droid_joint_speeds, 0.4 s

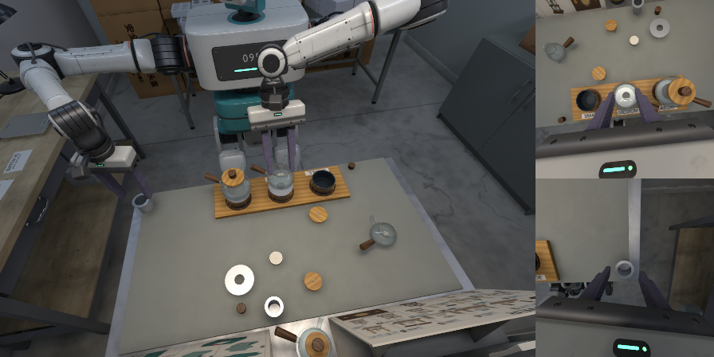R joints 128 76 -124 116 -81 89 46, 378 -372 91, 0 0 -100, -15 -99 0, 66. L joints 124 19 -106 120 -83 75 101, 397 38 145, 35 2 -94, 5 -100 0, 47. Torso joints 227. Base. Camera 815 -30 648, -61 5 -79, 13 99 -4

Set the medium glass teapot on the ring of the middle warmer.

[-0.25, 0.03, 0.08, 0.02, -0.13, -0.11, 0.01, 0.49, -0.06, -0.01, -0.07, 0.04, -0.11, -0.05, 0.07, 0.66, -0.001, 0.000, 0.000, 0.000]
